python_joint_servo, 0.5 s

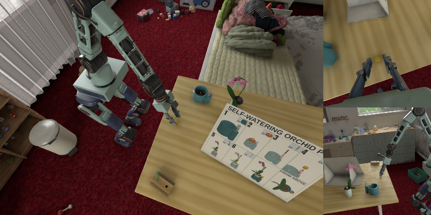R joints 13 20 1 128 18 8 -25, 506 -87 53, 41 -4 -91, -9 -100 0, 40. Torso joints 286. Base. Camera 606 -459 852, -21 45 -87, 94 35 -5
arm.servo_j([0.223, 0.349, 0.015, 2.236, 0.320, 0.144, -0.428])
arm.gripper.move(0.040)
torso.move(0.286)
base.move(0.000, 0.000, 0.000)

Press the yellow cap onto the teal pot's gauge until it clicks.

arm.servo_j([0.266, 0.426, 0.065, 2.224, 0.332, 0.076, -0.449])
